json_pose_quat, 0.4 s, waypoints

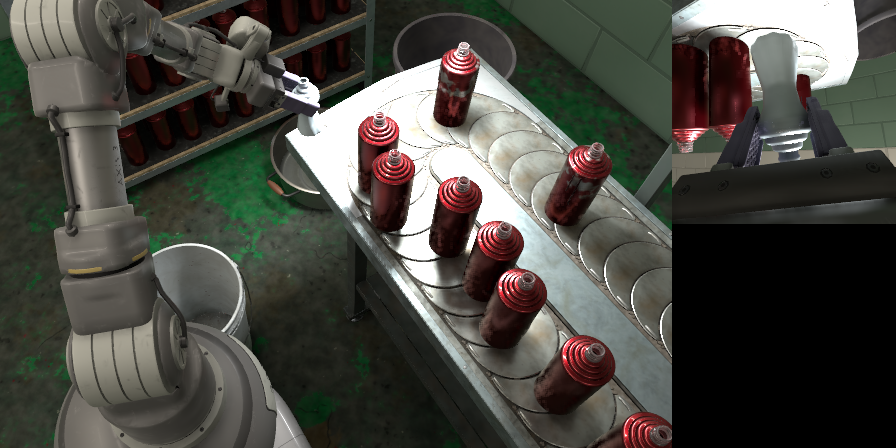R 473 362 919, 74 -27 -62, 29 95 -7, 48. Camera 119 -348 1717, 27 47 -84, 85 -52 -2
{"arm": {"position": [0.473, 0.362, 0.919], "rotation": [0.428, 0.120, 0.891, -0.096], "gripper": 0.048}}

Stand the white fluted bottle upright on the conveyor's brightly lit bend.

{"arm": {"position": [0.581, 0.333, 0.893], "rotation": [0.423, 0.161, 0.889, -0.068], "gripper": 0.038}}
